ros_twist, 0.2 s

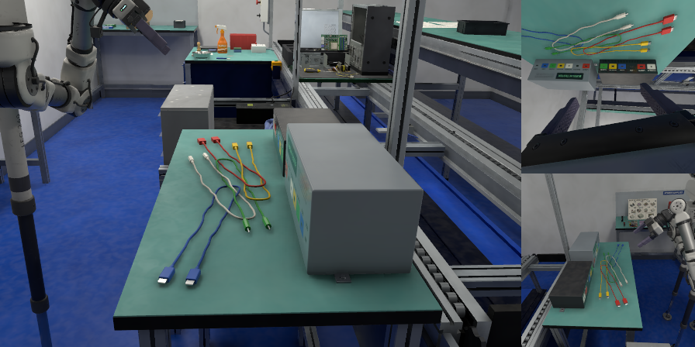R 471 252 297, 72 9 -68, -33 91 -23, 110. Base. Camera 941 -798 428, -20 91 -37, 98 22 2

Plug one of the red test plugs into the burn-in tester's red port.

twist: {linear: {x: 0.000, y: 0.000, z: 0.000}, angular: {x: 0.00, y: 0.00, z: 0.00}}
gripper: {position: 0.110}
cmd_vel: {linear: {x: -0.058, y: -0.029}, angular: {z: 0.36}}
